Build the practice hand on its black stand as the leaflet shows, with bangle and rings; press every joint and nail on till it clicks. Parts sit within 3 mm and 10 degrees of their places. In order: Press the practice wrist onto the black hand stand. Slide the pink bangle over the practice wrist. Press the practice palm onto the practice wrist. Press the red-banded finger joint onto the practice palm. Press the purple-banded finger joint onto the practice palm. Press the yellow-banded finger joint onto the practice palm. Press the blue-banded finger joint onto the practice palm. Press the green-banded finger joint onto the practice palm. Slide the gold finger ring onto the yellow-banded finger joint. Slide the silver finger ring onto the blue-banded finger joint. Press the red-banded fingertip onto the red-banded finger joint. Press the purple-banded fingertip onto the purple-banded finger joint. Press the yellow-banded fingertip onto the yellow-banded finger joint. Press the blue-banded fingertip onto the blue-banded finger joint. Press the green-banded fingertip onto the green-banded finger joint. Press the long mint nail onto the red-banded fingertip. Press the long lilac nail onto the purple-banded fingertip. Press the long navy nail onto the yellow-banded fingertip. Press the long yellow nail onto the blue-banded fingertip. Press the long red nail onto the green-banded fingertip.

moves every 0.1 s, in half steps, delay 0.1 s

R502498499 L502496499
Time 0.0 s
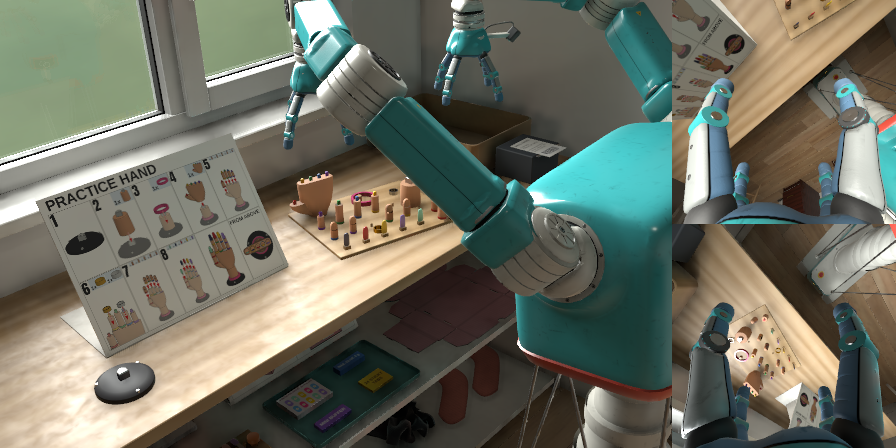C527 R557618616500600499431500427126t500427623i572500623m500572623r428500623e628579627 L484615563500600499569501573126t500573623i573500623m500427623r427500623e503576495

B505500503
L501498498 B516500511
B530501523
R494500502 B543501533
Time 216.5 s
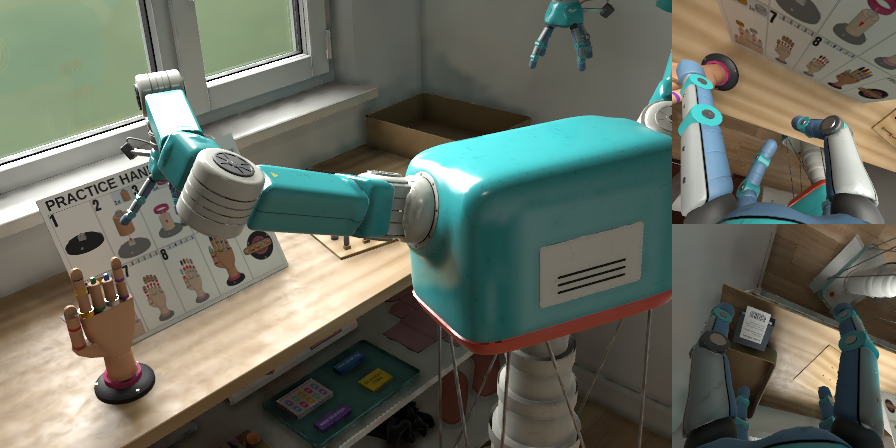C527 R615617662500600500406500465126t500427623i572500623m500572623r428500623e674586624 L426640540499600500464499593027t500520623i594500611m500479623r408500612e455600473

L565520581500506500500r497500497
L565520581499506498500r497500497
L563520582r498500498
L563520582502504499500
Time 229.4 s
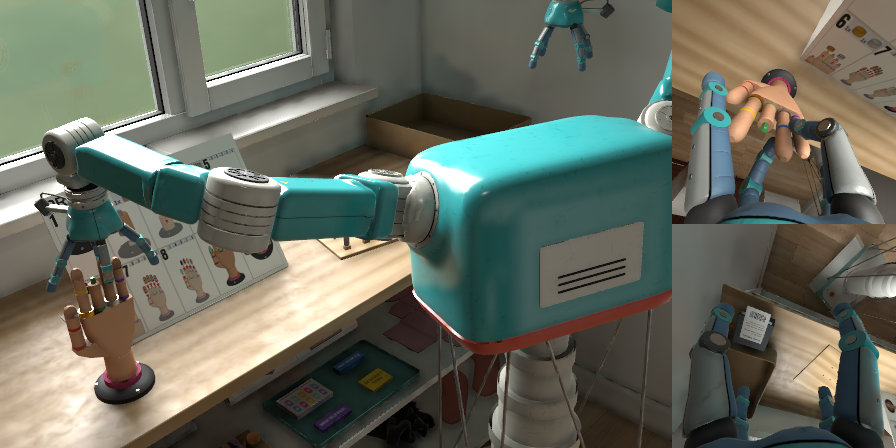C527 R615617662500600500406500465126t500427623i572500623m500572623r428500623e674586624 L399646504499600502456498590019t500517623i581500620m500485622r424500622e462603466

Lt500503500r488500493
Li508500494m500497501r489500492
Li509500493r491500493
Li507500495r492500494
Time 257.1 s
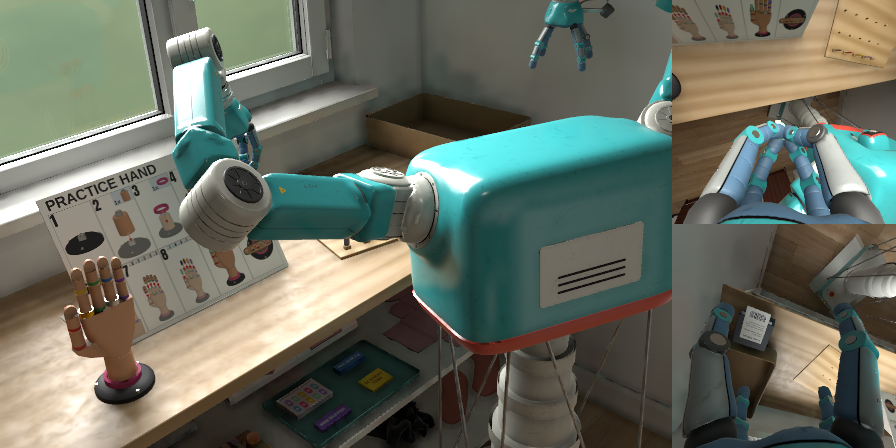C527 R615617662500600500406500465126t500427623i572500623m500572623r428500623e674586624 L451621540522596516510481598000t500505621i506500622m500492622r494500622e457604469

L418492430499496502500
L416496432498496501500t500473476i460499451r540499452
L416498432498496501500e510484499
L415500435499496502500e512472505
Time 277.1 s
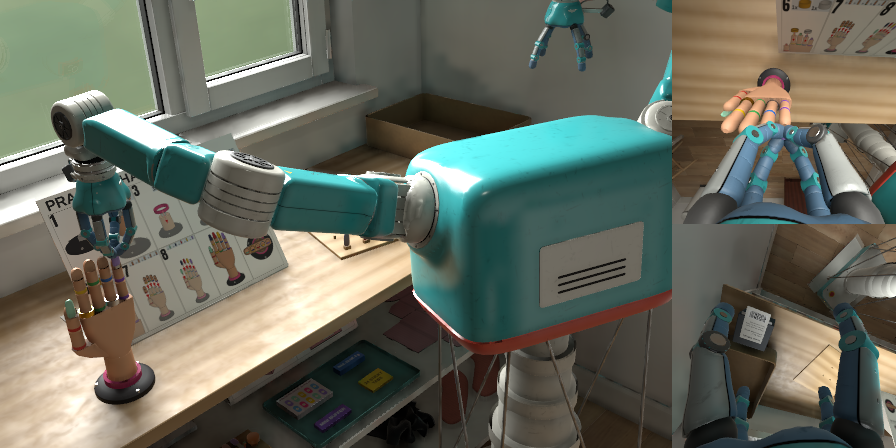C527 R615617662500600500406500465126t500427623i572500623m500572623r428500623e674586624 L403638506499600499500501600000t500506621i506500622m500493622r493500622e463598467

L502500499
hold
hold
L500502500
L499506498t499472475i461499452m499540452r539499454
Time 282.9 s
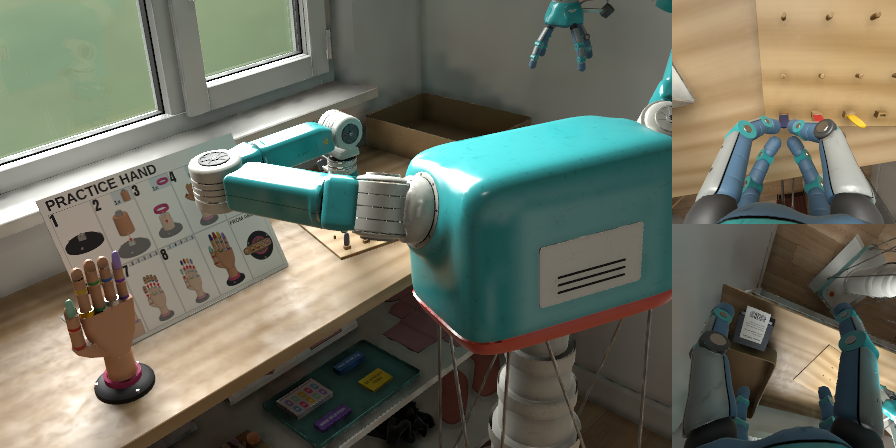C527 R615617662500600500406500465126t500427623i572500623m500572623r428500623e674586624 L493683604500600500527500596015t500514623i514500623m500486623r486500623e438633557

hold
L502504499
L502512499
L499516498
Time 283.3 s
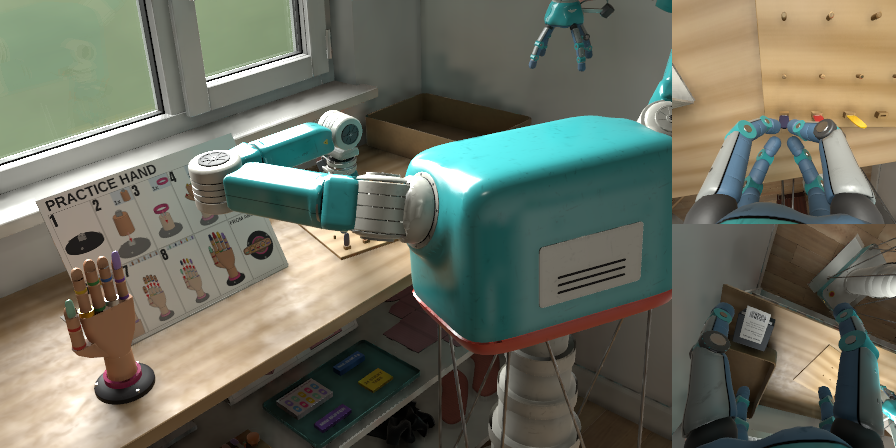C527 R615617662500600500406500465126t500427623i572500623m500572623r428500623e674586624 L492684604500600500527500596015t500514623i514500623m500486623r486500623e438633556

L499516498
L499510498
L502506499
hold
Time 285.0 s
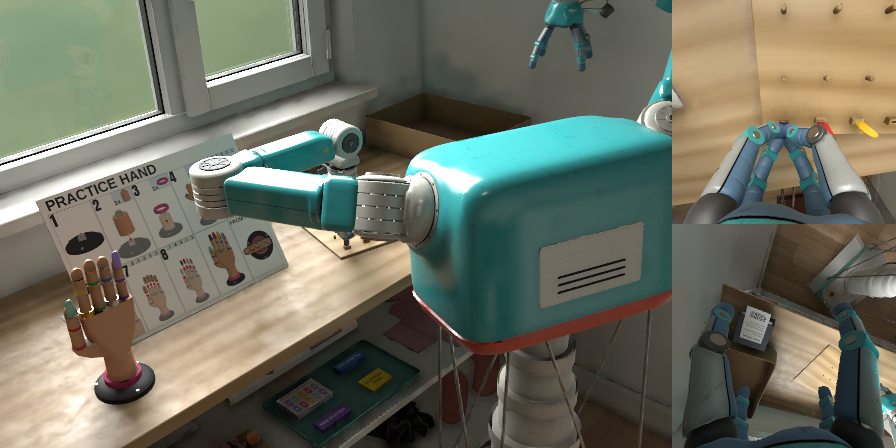C527 R615617662500600500406500465126t500427623i572500623m500572623r428500623e674586624 L492688604500600500527500596000t500506622i506500623m500492623r493500623e438635556

L499476498t500472473i462500455m500539457r539500455
L501468498t500476480i466500466m500534467r535500466
L501470498t500478482i468500469m500533470r533500469
L499478498t500478483
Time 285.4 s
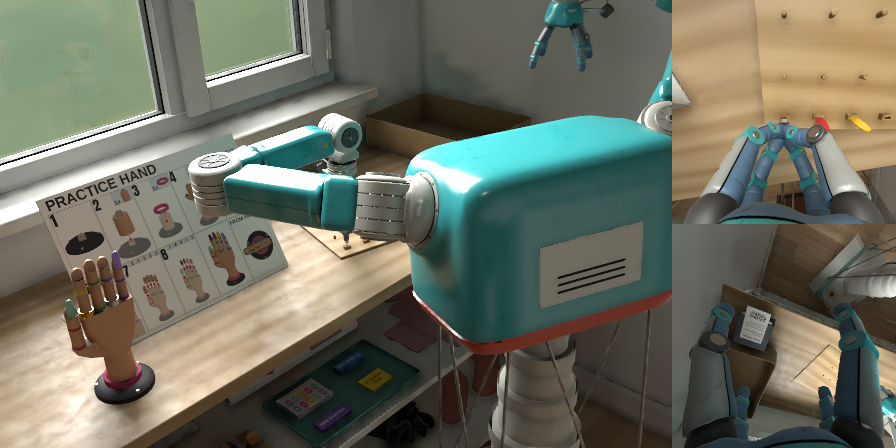C527 R615617662500600500406500465126t500427623i572500623m500572623r428500623e674586624 L492685604500600500527500596000t500506622i506500623m500493622r494500623e438633556

L500488500r534500468
hold
hold
hold
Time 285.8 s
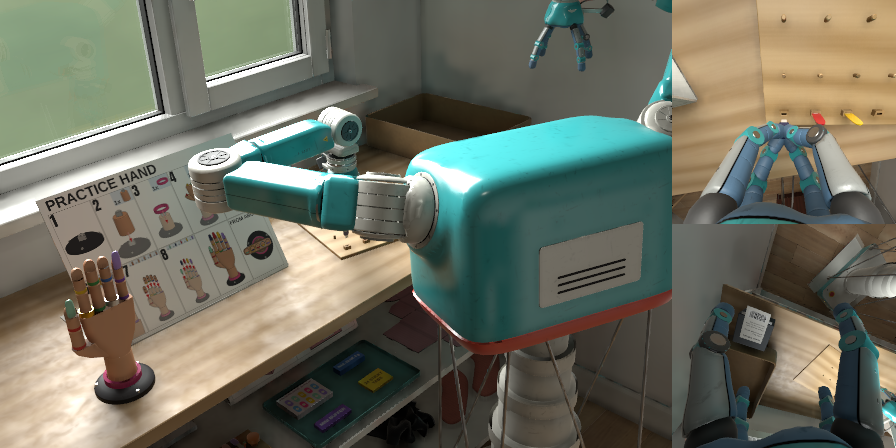C527 R615617662500600500406500465126t500427623i572500623m500572623r428500623e674586624 L492682604500600500527500596000t500506622i506500623m500493622r494500623e438632557

L499484496
L495466491500498500500
L483446478e491464476
L469434463500498500500e482456453
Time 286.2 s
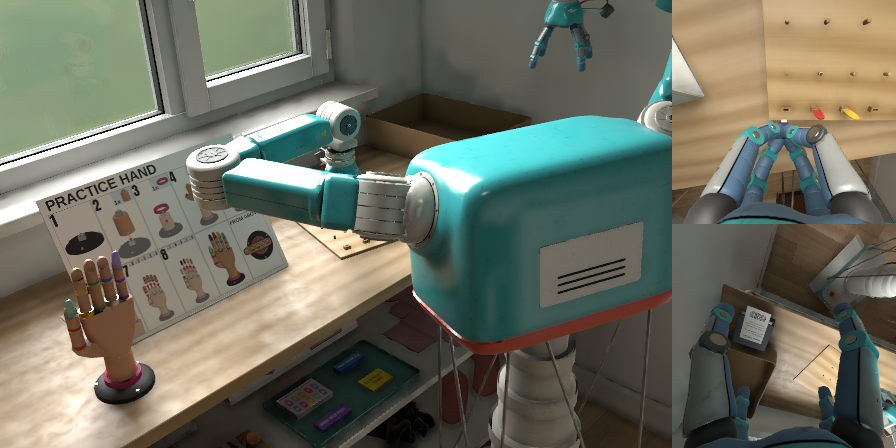C527 R615617662500600500406500465126t500427623i572500623m500572623r428500623e674586624 L491677603500600500526500596000t500506622i506500623m500493622r494500623e438630556

L454434449500496500500e477454427
L444442437
L440448430498496499500
L438456428498496499500
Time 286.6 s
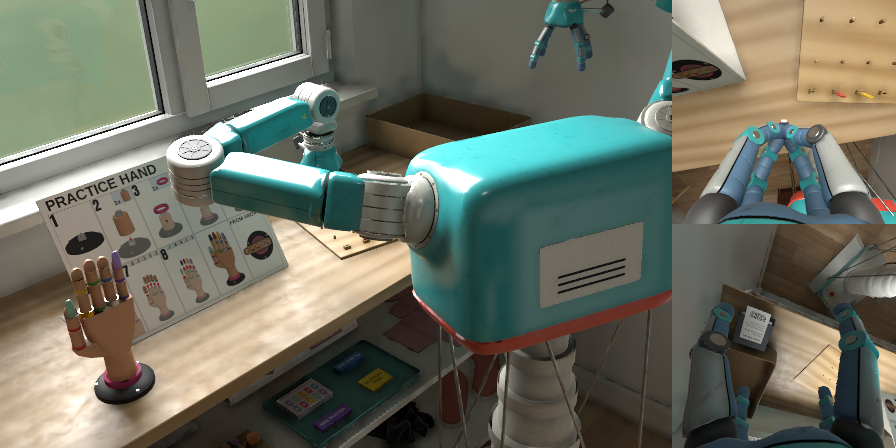C527 R615617662500600500406500465126t500427623i572500623m500572623r428500623e674586624 L481664591500600500524500597000t500506622i506500623m500493622r494500623e433620541

L435458427500496500500r534499468
L435460425500496500500r534499468
L435462425498494501500i467499468r534499468
L435464427498494501500i467499468r534499468
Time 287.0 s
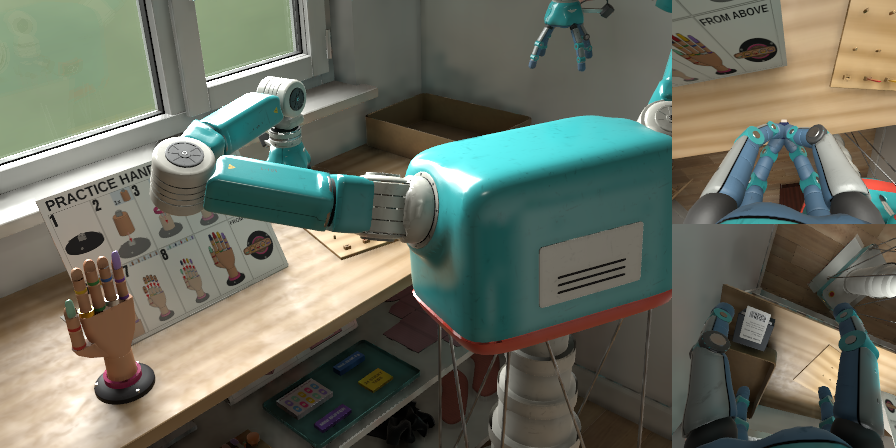C527 R615617662500600500406500465126t500427623i572500623m500572623r428500623e674586624 L466656575500600499521500598000t500506622i506500623m500493622r494500623e433611514

L433464426500496500500
L435462425500496500500
L435462425498494501500e556470413
L433462428498494501500e552480429
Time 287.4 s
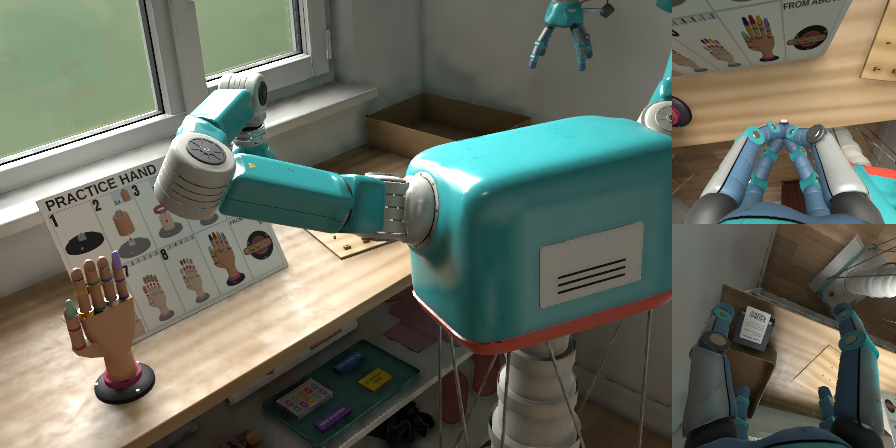C527 R615617662500600500406500465126t500427623i572500623m500572623r428500623e674586624 L452648559500600499517501599000t500506622i506500623m500493622r494500623e444601490

L433464428500496500500e549488440
L435464425500496500500
L435462425498496501500
L435462427498494501500
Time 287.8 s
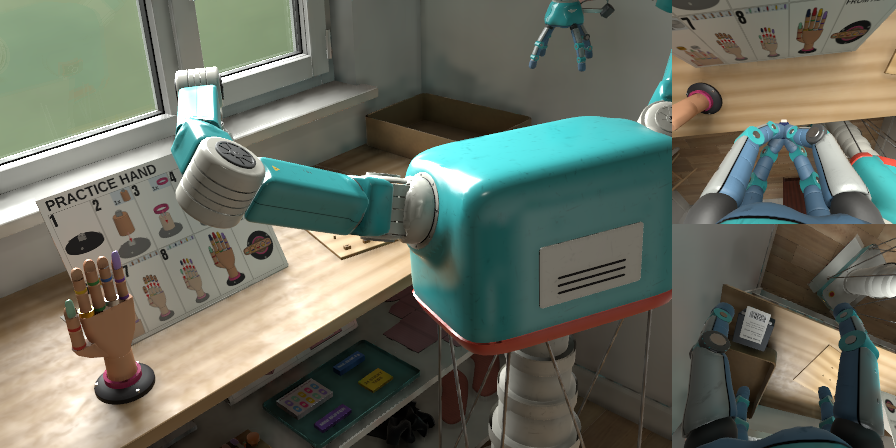C527 R615617662500600500406500465126t500427623i572500623m500572623r428500623e674586624 L437640543501600499513501599000t500506622i506500623m500493622r494500623e455598476

L433464428t500478484i467499468m499533470r534499468
L433464426498496501500i467499468m499533470r534499468
L435464427498494501500t500477482i466499465m499534467r536499465
L435464427t500474478i463499459m499537461r538499459
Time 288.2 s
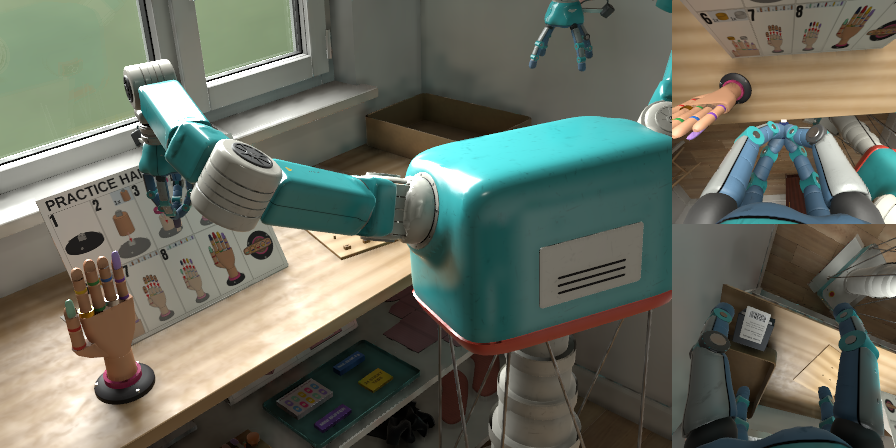C527 R615617662500600500406500465126t500427623i572500623m500572623r428500623e674586624 L422633527501600498509502600000t500506622i506500623m500493622r494500623e461597470

L435464425500496500500t500474479i463499460m499537462r538499460e496504499
L433464426500496500500t500477482i466499465m499534467r535499465
L433466428498496501500t500474478i463499459m499537461r538499459
L435472427498496501500t500472475i461499453m499539456r540499453e492484521
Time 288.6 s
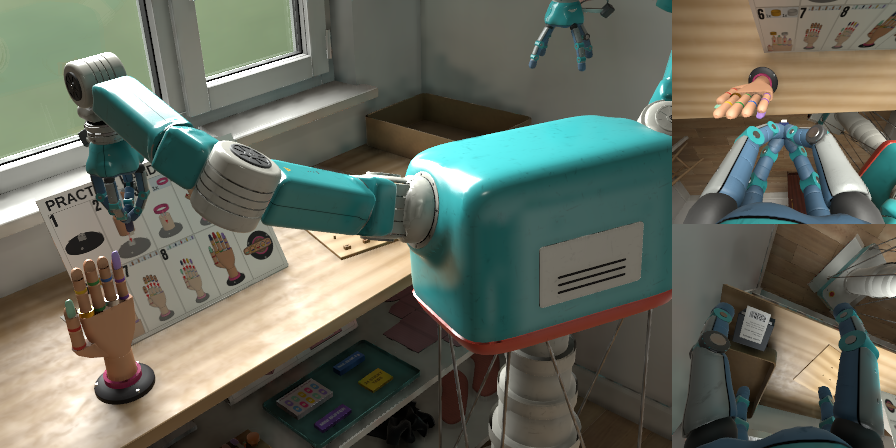C527 R615617662500600500406500465126t500427623i572500623m500572623r428500623e674586624 L408625511502600499506501600000t500506622i506500623m500493622r494500623e461597470

L436480429498496501500t500471473i460499450m499540453r541499450e490484524
L442490435i460499450r541499450e487484527
L458512454499498502500i460499450r541499451e492492515
L476530476
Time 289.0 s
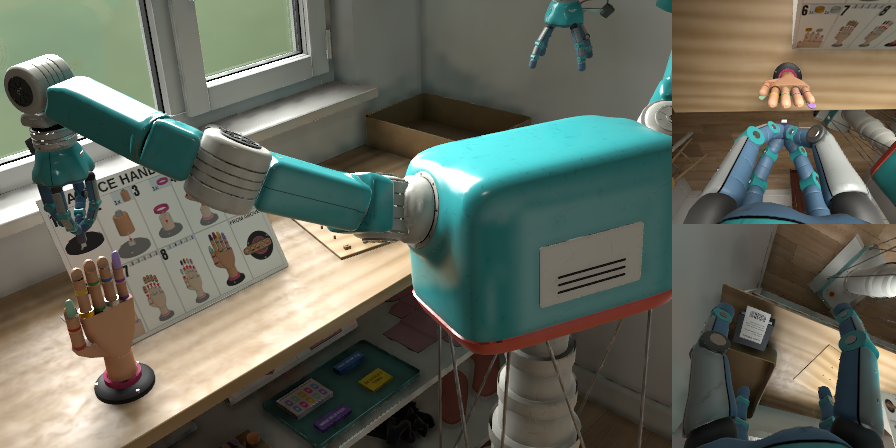C527 R615617662500600500406500465126t500427623i572500623m500572623r428500623e674586624 L394622497502600498503502600000t500506622i506500623m500493622r494500623e458594475

L491538490t500473477i461499454m499539457r539499455
L499536496t500478483i465499464m499535467r535499465
L502528499t500479485i467499468m499533470r534499469
L500516500500498500500i467499468m499533470r534499468
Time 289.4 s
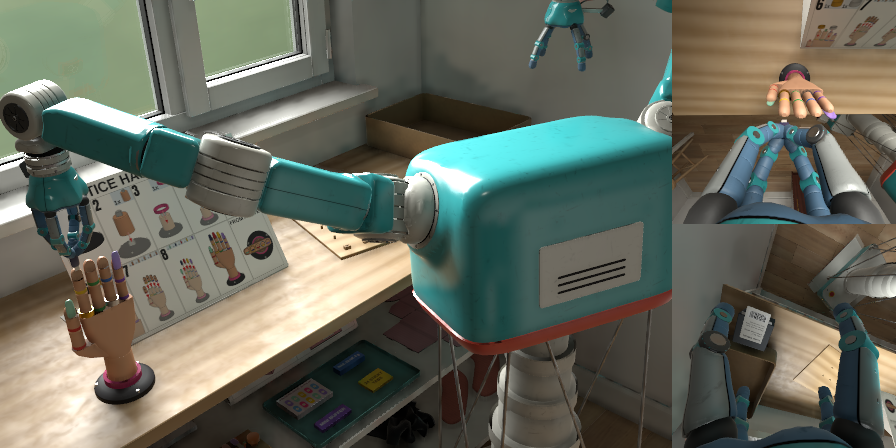C527 R615617662500600500406500465126t500427623i572500623m500572623r428500623e674586624 L393630495501600497503503600000t500506622i506500623m500493622r494500623e458595474

L500506500i467499468m499533470r534499468
Li467499467m499533470r534499468
Li467499467m499533470r534499468
Li467499467m499533470r534499468
Li467499467m499533470r534499468
L500500500i467499467m499533470r534499468
L498502501502502499500i467499467m499533470r534499468
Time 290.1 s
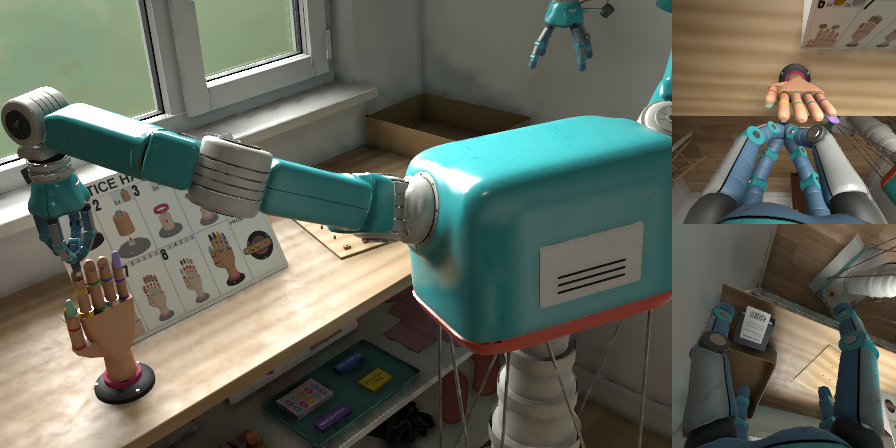C527 R615617662500600500406500465126t500427623i572500623m500572623r428500623e674586624 L393632495501600497502503600000t500506622i506500623m500493622r494500623e459595474

L498502501i467499467m499533470r534498468
L498502501i467498467m499533470r534498468
L500502500i467498467m499533470r534498468
L500502500t499479484i467498467m499533470r534498468
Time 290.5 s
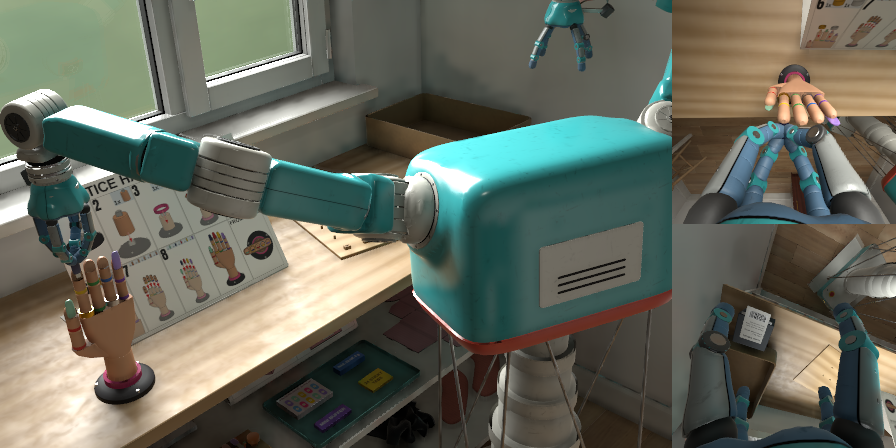C527 R615617662500600500406500465126t500427623i572500623m500572623r428500623e674586624 L392633495502600498503502600000t500506622i506500623m500493622r494500623e458595474

Lt499479484i467498467m499533470r534498468
L500502500t499479484i467498467m499533470r534498468
L500502500500502500500t499479484i467498467m499533470r534498468
L499502498i467498467m499533470r534498468
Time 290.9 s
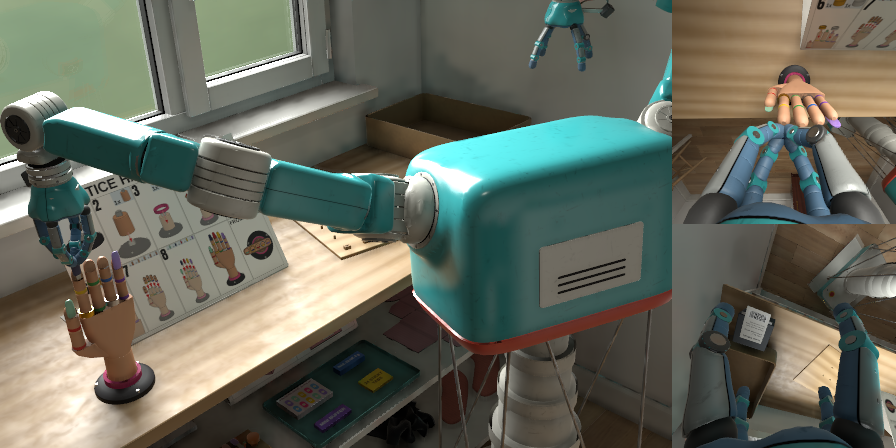C527 R615617662500600500406500465126t500427623i572500623m500572623r428500623e674586624 L392634495502600498503502600000t500506622i506500623m500493622r494500623e458595474

L499502498i467498467m499533470r534498468
Lt499477483i465498464m499534467r536498465
L500506500t499475479i463499458m499537461r538499459
L500508500t499472476i461499452m499539455r540499453
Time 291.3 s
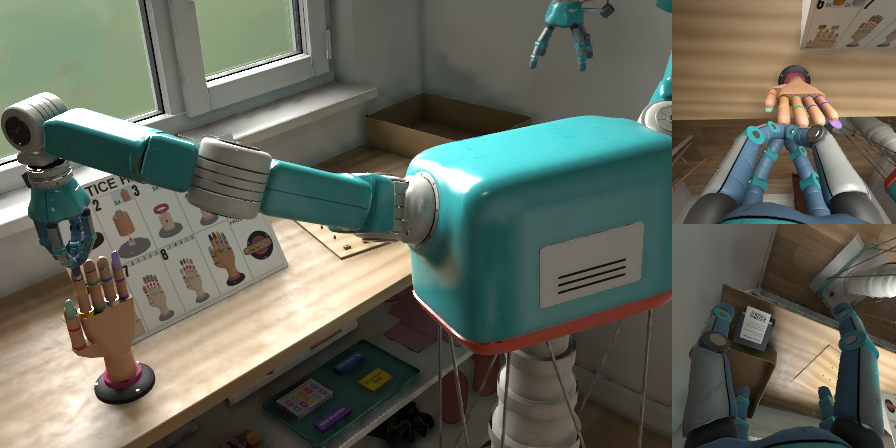C527 R615617662500600500406500465126t500427623i572500623m500572623r428500623e674586624 L392634495501600498504502600000t500506622i506500623m500493622r494500623e458596473

Li461499453m499539456r540499454
Lt499478483i465498463m499535466r536498464
Lt499480485i467498467m499533470r534498468
Lt499480485i467498467m498533470r534498468
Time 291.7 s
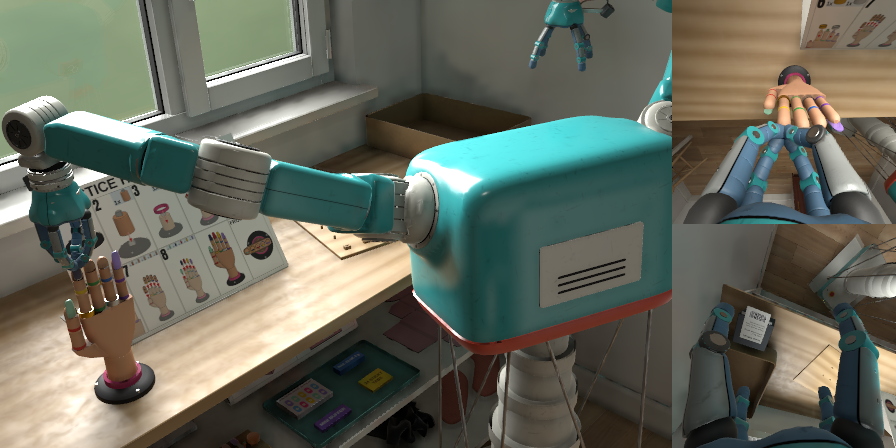C527 R615617662500600500406500465126t500427623i572500623m500572623r428500623e674586624 L392636495502600498504502600000t500506622i506500623m500493622r494500623e458596473

L499500498t499479485i466498467m498533470r534498468
L501504498t499479485i466498467m498533470r534498468
L501508498t499479485i466498467m498533470r534498468
L499512498t499476482i464498461m499536464r537498462
L500516500t499474478i462499455m499538458r539499456
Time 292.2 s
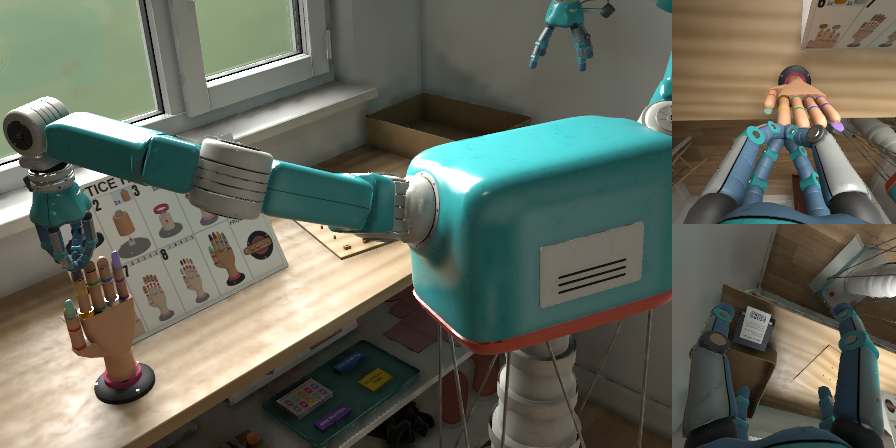C527 R615617662500600500406500465126t500427623i572500623m500572623r428500623e674586624 L392636495501600498504502600000t500506622i506500623m500493622r494500623e459596473

L500520500t499471474i460499449m499540452r541499450
L498522501t499471475i460499449m499540452r541499450
L498522501499500498500t500470470i461500452m500540453r541500451
hold
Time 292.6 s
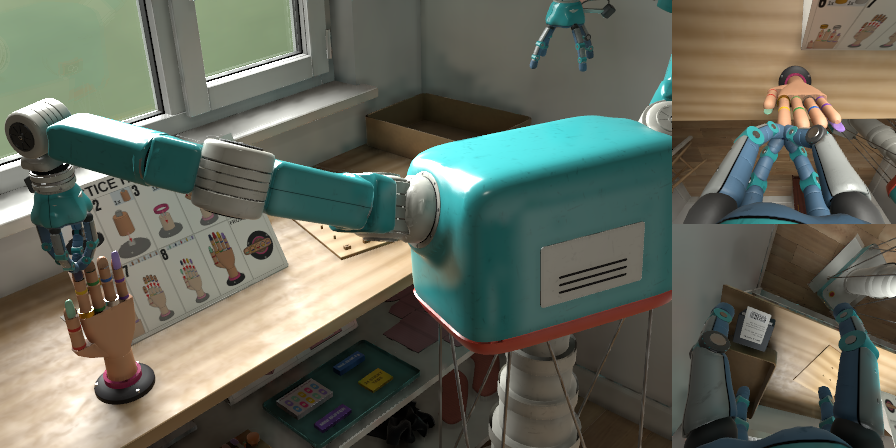C527 R616618662500600500406500465126t500427623i572500623m500572623r428500623e674586624 L392636495500600498504502600000t500506622i506500622m500493622r494500622e459596473

L498514501
L498506501
hold
L498506501
